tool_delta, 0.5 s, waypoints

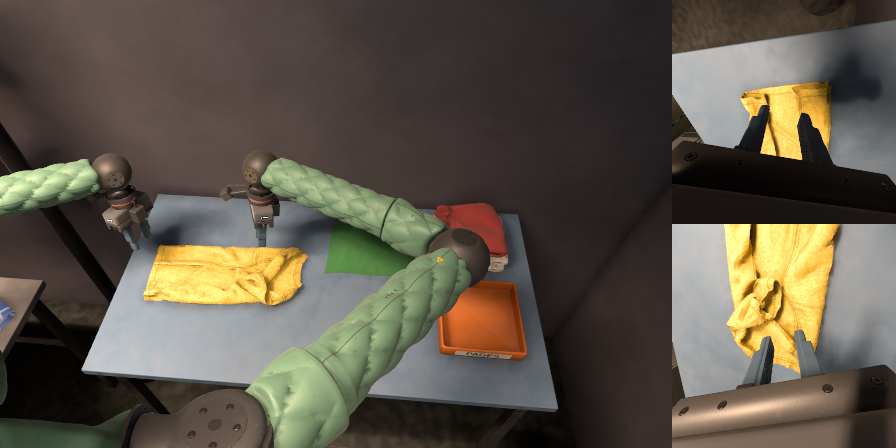R -207 982 757, -11 96 -25, -26 21 94, 27. L -520 982 754, 7 97 -21, 43 16 89, 36. Base. Camera 1097, -1 77 63, 100 1 0

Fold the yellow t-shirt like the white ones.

R519466521484493560500 L499500500 B500500500
